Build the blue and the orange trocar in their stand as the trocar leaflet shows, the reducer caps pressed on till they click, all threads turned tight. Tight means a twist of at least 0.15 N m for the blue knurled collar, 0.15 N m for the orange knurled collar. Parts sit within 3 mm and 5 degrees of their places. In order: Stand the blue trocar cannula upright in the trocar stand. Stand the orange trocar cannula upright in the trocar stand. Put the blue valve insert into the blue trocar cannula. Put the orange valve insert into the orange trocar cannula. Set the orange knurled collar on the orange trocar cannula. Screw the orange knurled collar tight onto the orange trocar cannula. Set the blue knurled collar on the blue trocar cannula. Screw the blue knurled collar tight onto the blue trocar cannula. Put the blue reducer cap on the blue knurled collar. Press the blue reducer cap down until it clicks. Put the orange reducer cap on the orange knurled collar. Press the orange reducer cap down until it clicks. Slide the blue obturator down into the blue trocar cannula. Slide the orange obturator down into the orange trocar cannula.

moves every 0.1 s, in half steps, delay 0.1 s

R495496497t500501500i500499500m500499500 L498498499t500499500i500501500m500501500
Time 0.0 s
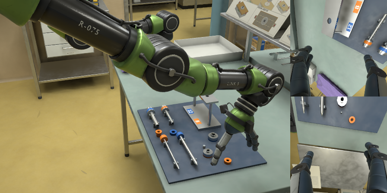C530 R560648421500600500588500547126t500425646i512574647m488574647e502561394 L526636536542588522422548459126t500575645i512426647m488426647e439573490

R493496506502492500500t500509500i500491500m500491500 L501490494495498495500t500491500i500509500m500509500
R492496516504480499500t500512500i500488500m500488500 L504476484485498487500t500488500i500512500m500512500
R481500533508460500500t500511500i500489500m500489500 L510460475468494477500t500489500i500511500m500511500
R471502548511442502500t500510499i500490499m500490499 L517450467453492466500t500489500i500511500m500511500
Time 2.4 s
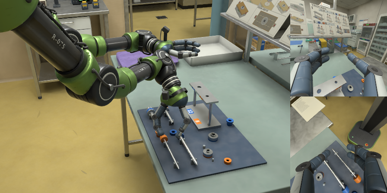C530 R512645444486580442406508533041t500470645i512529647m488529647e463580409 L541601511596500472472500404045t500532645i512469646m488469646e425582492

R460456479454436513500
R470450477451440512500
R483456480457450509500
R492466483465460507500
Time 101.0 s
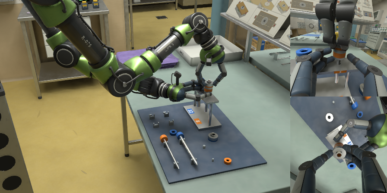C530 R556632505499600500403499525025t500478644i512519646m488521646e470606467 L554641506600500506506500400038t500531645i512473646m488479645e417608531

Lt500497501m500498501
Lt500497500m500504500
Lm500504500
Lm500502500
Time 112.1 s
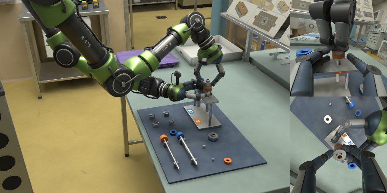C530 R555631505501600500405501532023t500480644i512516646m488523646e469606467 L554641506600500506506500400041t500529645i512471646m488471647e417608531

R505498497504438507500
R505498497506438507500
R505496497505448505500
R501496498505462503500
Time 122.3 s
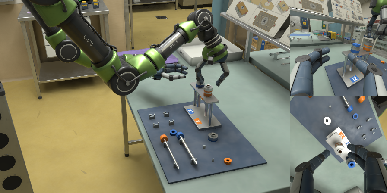C530 R556627502494600503405493530044t500469645i512531647m488530647e473605466 L536642548596500474474499404045t500532646i512470647m488470646e410611550

R506556398499490494500
R506592400499490494500
R504620417499490494500 L498498499
R503632435497492495500
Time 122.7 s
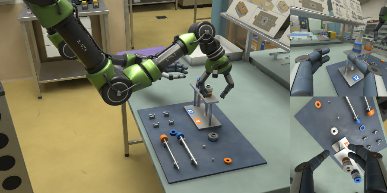C530 R557637486497600502403496525045t500469645i512531647m488531647e468609458 L536643549596500473473500404045t500532646i512470647m488470646e413609552

R500626459497494495500
R499610478
R498584490499498496500
R499558496
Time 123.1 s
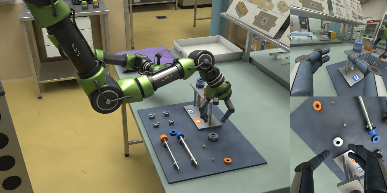C530 R558658479499600500402499521045t500469645i512531647m488531647e461613453 L536643550596500473473499404045t500532646i512470647m488470646e413609552

R498532499
hold
R498502500
hold
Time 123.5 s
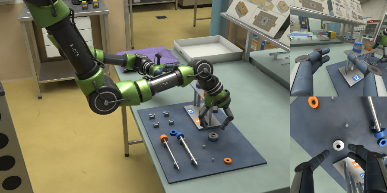C530 R558664478500600500402500521045t500469645i512531647m488531647e460613452 L536643550596500473473499404045t500532646i512470647m488470646e413609552

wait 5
R500512500
R500528500
R500542498500498500500
R500546498
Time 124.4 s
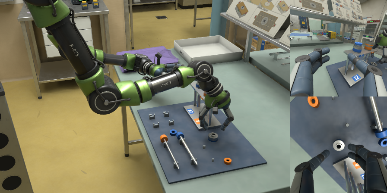C530 R559666479500600500402499521045t500469645i512531647m488531647e460613452 L536643550596500473473499404045t500532646i512470647m488470646e413609552

R498542499
R498532500t500504500i500495500m500496500
R498522500m500495500
R498514500t500505500i500495500m500495500
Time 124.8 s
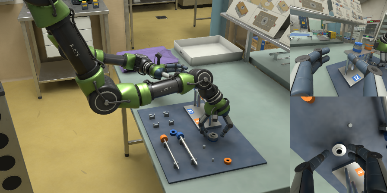C530 R559673478499600500402499520042t500470645i512529647m488529647e460613452 L536643550596500473473499404045t500532646i512470647m488470646e413609552

Rt500504500i500495500m500495500
Rt500504500i500495500m500495500
Rt500504500i500495500m500495500
Rt500499500i500499500m500499500
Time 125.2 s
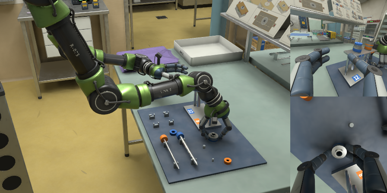C530 R559675478500600500402500520033t500474645i512524647m488524647e460613453 L536643550596500473473499404045t500532646i512470647m488470646e413609552

Rt500508498i500494498m500495498
Rt500517494i500487496m500489496
R498488499t500523491i500483494m500484495
R498468499i500483494m500484495
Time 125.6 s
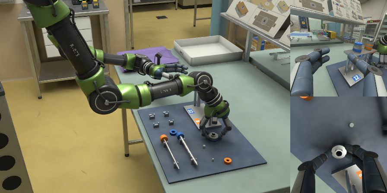C530 R559675478500600500402500520029t500476645i512523647m488522646e460613452 L536643550596500473473499404045t500532646i512470647m488470646e413609552

R496440501500498500500i500481494m500484495
R497410505500494500500
R495384514500488500500
R496362526500484500500
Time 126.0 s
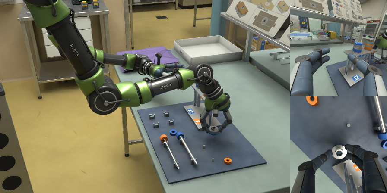C530 R559662479500600500402500517028t500477644i512523647m488522646e460613452 L536643550596500473473499404045t500532646i512470647m488470646e413609552

R494352541500480502500
R491350556500476502500
R487356573501472504500
R485364588501470504500
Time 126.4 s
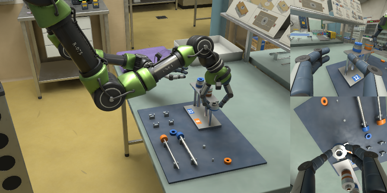C530 R557637487499600500400499504028t500477644i512523647m488522646e465611456 L536643550596500473473499404045t500532646i512470647m488470646e413609552

R484378603501470504500
R483392615501470504500
R480416628500470502500
R478448635502470501500
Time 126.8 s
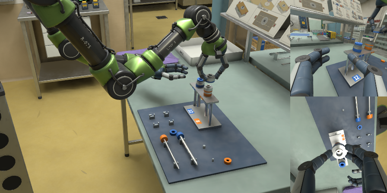C530 R555620503497600500401497489028t500477644i512523647m488522646e471606463 L536643550596500473473499404045t500532646i512470647m488470646e413609552

R479492623502472501500
R485538596503476503500
R490562560500482502500
R495562530500488502500
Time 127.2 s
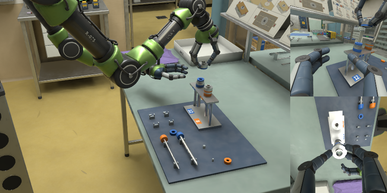C530 R552620523496600500404496473028t500477644i512523647m488522646e474602473 L536643550596500473473499404045t500532646i512470647m488470646e413609552

R496546509
R496530501
R498522499
R498518499
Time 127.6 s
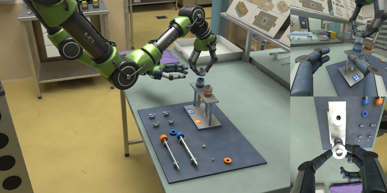C530 R552628525495600500405495470028t500477644i512523647m488522646e472603473 L536643550596500473473499404045t500532646i512470647m488470646e412609552

R498514499
R498508499
hold
hold
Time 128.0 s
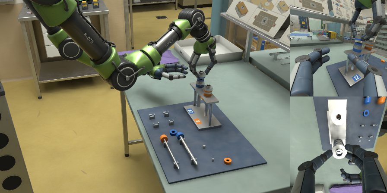C530 R552630525495600500405496470028t500477644i512523647m488522646e472603472 L536643550596500473473499404045t500532646i512470647m488470646e413609552

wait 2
R498500500500500498500
R498502500493500496500
R497504503488500493500t500520493i500480493
R497506503488500493500
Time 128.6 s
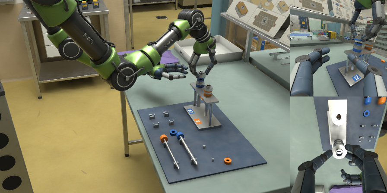C530 R552631525497600498405496470028t500477644i512523647m488522646e471603472 L536643550596500473473499404045t500532646i512470647m488470646e413609552

R497508503
R496510501
R498512499
R498512499
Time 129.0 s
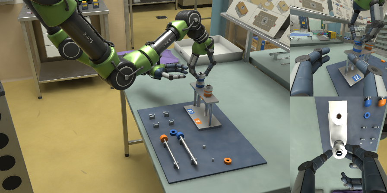C530 R551632526499600494405497470028t500477644i512523647m488522646e470604473 L536643550596500473473499404045t500532646i512470647m488470646e413609552

R500512498
R498510499
R498510499
R498506499
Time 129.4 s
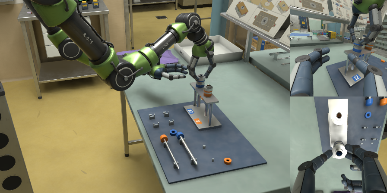C530 R551635526499600494405497470028t500477644i512523647m488522646e470604473 L536643550596500473473499404045t500532646i512470647m488470646e413609552

hold
hold
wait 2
R500502498500508500500 L492498475502492500500
R500504498500518500500 L483496449502482500500
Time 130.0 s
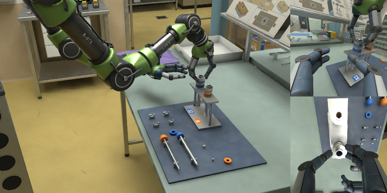C530 R551635526499600494405498470028t500477644i512523647m488522646e470604473 L536643550596500473473499404045t500532646i512470647m488470646e413609552

R500506498500546500500 L471494408502466500500
R500504498500572500500 L465488383500452498500
R500504498500596500500 L473488373500446498500
R499504496498608500500 L488488384500446498500
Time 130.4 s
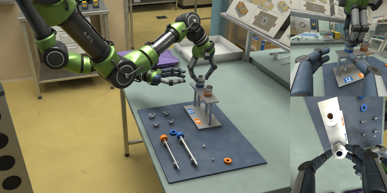C530 R552636526497600495400497497028t500477644i512523647m488522646e471603474 L532642535600500493493500400045t500532646i512470647m488470646e399615543

R500504498498612500500 L512492421500462500500
R500504498498610500500 L527498460500476500500
R500504498500596498500 L526500489
R500502498500580498500
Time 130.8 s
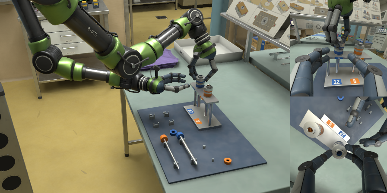C530 R552636525494600497418497557028t500477644i512523646m488522646e476597481 L535641523599500515515500401045t500532646i512470647m488470646e393617536

R498496499500552498500 L504498501
R498488499
R498478499
R498470499
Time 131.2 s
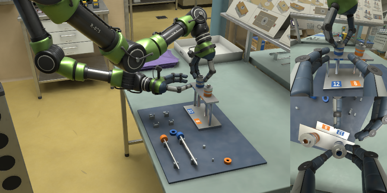C530 R552635525494600499437497578028t500477644i512523647m488522646e479593484 L536641523599500515515500401045t500532646i512470647m488470646e395616536

R498470499
R498476499 L496498499
R498482499
R498488500
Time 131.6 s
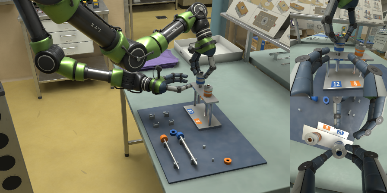C530 R552631525494600499438497578028t500477644i512523647m488521646e479592484 L536641523599500515515500401045t500532646i512470647m488470646e395616536

hold
hold
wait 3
R498498499
hold
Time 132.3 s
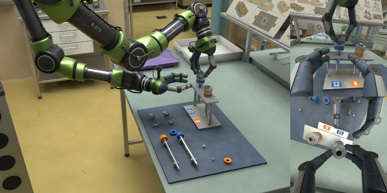C530 R552630525494600499437497578028t500477644i512523647m488521646e480592484 L536641523599500515515500401045t500532646i512470647m488470646e395616536

R497498497
hold
hold
hold
L513500501
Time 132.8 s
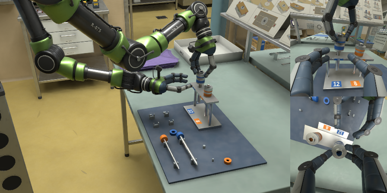C530 R552630525494600499437497578028t500477644i512523647m488521646e480592484 L536641523599500515515500401045t500532646i512470647m488470646e395616536

L530502503500500502500
L549502507
R498498500 L555502507
L553500508
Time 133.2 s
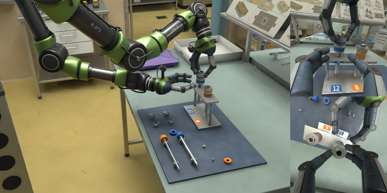C530 R552630525494600499437497578028t500477644i512523647m488521646e480592484 L541641524599500515515500401045t500532646i512470647m488470646e399615536

L543498506t500495500i500504500m500504500
L530498503i500505500m500505500
L517498502t500495500i500505500
L508498500t500495500i500505500m500505500
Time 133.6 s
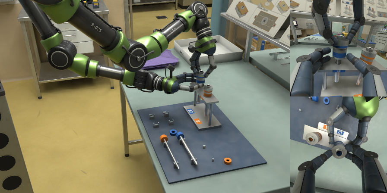C530 R552630525494600499437497578028t500477644i512523647m488521646e480592484 L549641525599500515515501401038t500528646i512473647m488473646e408612536

Lt500495500i500505500m500505500
Lt500499500i500505500m500505500
R498498499t500515495i500485495m500488496 Lt500501500i500501500m500505500
Rt500505499i500495499m500496499 Lm500505500
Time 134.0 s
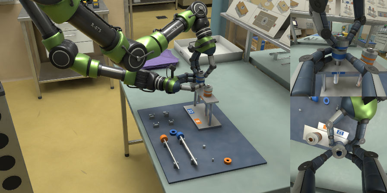C530 R552630525494600499437497578028t500477644i512523647m488521646e480592484 L550641525599500515515501401031t500526646i512477647m488479646e410611536

Rt500499500i500501500m500501500 Lm500505500
Rt500498500i500502500m500502500 Lm500505500
Rt500498500i500503500m500503500 Lm500505500
Lm500505500
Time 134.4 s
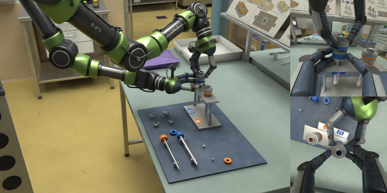C530 R552630525494600499437497578033t500474645i512525647m488524646e480592484 L550641525599501515515500401029t500527646i512477647m488484647e410611536

Lm500505500
Lm500505500
Lt500498499i500501499m500501499
R496500499501496496500 Lt500489497i500508498m500507497
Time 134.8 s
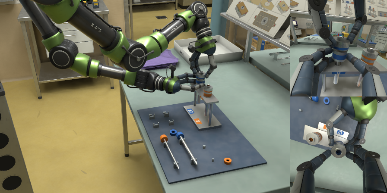C530 R552630525494600499437498578036t500473645i512527647m488525646e479592484 L550641525599501515515500401028t500527646i512477647m488487647e410611536

R494500499502486489500 Lt500481493i500514496m500513494
R494500499503450489500i500501500m500501500 Lt500480492i500515495m500515493
R496498501502412493500t500499500m500502500 Lt500485495i500512497m500513495
R496498499501382498500
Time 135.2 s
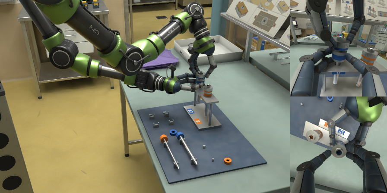C530 R551631525499600499426499567036t500473645i512527647m488526646e477595483 L550641525599501515515500401024t500524644i512478646m488487646e410611536

R498496499500370498500 Li500512496
R498498499502368500500t500499500
R500498500501374498500t500503500i500496499m500497500
R500498500501414498500
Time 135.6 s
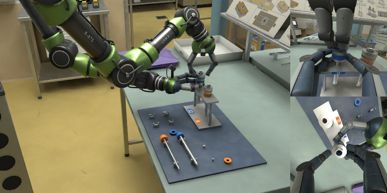C530 R551630525499600499400499491037t500473645i512527647m488527646e470604473 L550641525599501515515500401024t500524645i512478646m488487647e410611536

R500498500501466498500t500502500i500497500
R498498499500536500500t500503499i500496499m500497499
R496498499500592500500t500505499i500495499m500496499
R496498499500626500500t500502499i500498499m500499499
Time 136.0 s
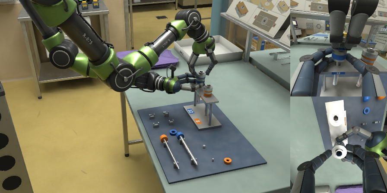C530 R552631525500600500401500485032t500475645i512525646m488524646e470604472 L550641525599501515515501401024t500524645i512478646m488487647e410611536

R498498500500640498500t500502500i500498500m500499500
R498498500498642499500t500503499i500497499m500498499
R498496499498634499500i500498500m500498500
R498496499498592500500t500501500i500499500m500499500 Li500513496
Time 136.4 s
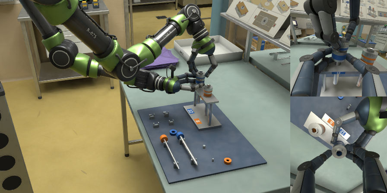C530 R551631525499600500420499560031t500476645i512524646m488524646e474599479 L550641525599501515515500401024t500524645i512478646m488487647e410611536

R498496499498538500500t500499500i500501500m500501500 Lt500484495i500515495m500515494
R498498499500466500500t500498500i500502500m500502500 Lt500482494i500516495m500516493
R498498499500410500500 Lt500479493i500518494m500518492
R496498499500374500500 Lt500485495i500513495m500513494
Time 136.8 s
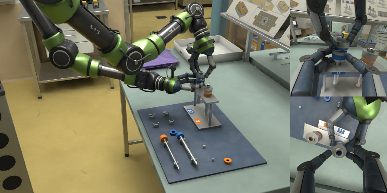C530 R552631525499600500431500573034t500474645i512526646m488525646e477595483 L550641525599501515515500401024t500524645i512479646m488488647e410611536

R498496500500360500500 Lt500486496i500512496
R498498500500358498500t500499500m500501500
R500498500501366498500t500502501i500497500m500498501
R500498500501408498500t500503500m500498500
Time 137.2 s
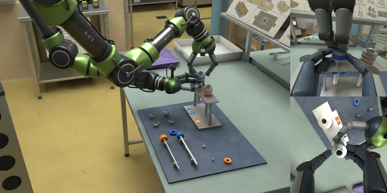C530 R551631525499600499400499492035t500474645i512526646m488526646e470603474 L550641525599501515515501401024t500524645i512479646m488488646e410611536

R500496500501464498500t500502500m500498500
R498498499500536500500t500502499
R496498499500592500500t500505499i500495499m500496499
R496498499500626500500t500506498i500494498m500495498
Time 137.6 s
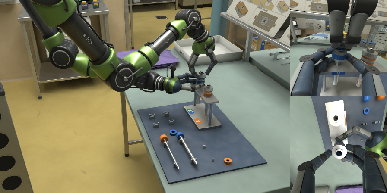C530 R552631525499600499401499485032t500476645i512525647m488525646e470604472 L550641525599501515515501401024t500525645i512479646m488488646e410611536

R498498500500638498500t500506499m500494499
R498498500500642498500i500494499
R498498499498634499500t500504499i500496499m500497500
R498496499498592499500t500502500i500499500m500499500
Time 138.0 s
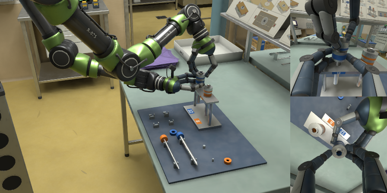C530 R551631525499600500420499560030t500476645i512524646m488523646e474599479 L550641525599501515515500401024t500524645i512479646m488488646e410611536

R498496499498538500500t500499500i500501500m500501500
R498498500500464500500t500498500i500503500m500503500
R498498500500410500500
R498498499500374500500
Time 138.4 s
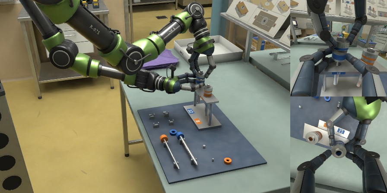C530 R552631525499600500431500572034t500474645i512526646m488525646e477595483 L550641525599501515515500401024t500525645i512479646m488488646e410611536

R498498499500362500500
R498498500501358498500
R498498500501366498500t500502500i500496500m500498500
R500498500501408498500t500503500i500498500
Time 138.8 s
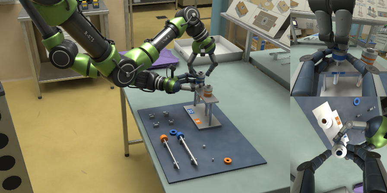C530 R551631525499600499400499492035t500474645i512527646m488526646e470604473 L550641525599501515515501401024t500525645i512479646m488488646e410611536

R500496500501464498500t500501500i500497500
R498498499500536500500t500502500m500498500
R496498499500592500500t500506498i500494499m500495499
R496498499500626500500t500508497i500493498m500494498
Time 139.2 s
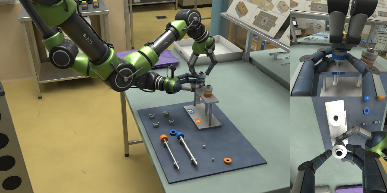C530 R552631525499600500401499485032t500475645i512525647m488524646e470604472 L550641525599501515515501401024t500525645i512479646m488488646e410611536

R498498499500638498500t500506498i500495499m500496499
R498498500498642499500t500506499i500494499m500495499
R498498499498634499500t500504499i500496499m500497499
R498496499498594499500t500502500i500499500m500499500
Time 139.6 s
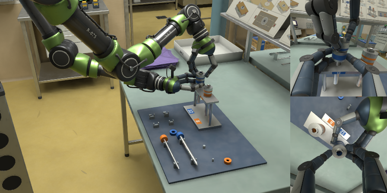C530 R551631525499600500426499567031t500476645i512524646m488523646e476597481 L550641525599501515515500401024t500524645i512479646m488488646e410611536

R498496499498538500500t500499500i500501500m500501500
R498496499500466500500t500498500i500503500m500502500 Li500513496m500512495
R496498501500410500500m500502500
R496498499500374500500m500502500
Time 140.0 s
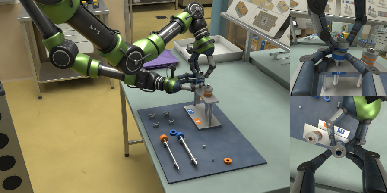C530 R552631525499600500431500572034t500474645i512526647m488524646e477595483 L550641525599501515515500401024t500525645i512479646m488488646e410611536

R498498500500360500500
R500498500500358498500
R500498500501366498500t500499500m500501500
R500498498501406498500m500502500
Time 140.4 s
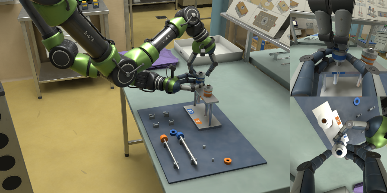C530 R551631525499600499400499501036t500474645i512527647m488526646e471602476 L550641525599500515515501401024t500525645i512479646m488488646e410611536

R498498499501450498500t500498500
R498498500
R496498501
hold
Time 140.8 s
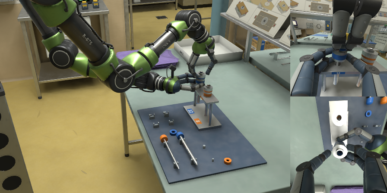C530 R552631525500600500405500470039t500472645i512528647m488527646e469605471 L550641525599501515515501401024t500525645i512479646m488488646e410611536

R496498499500500500500
R498498499
hold
R498500499500502500500i500499500
R495500497500506502500t500506499i500495499m500496499
R495502495500532502500t500502500i500497500m500497500
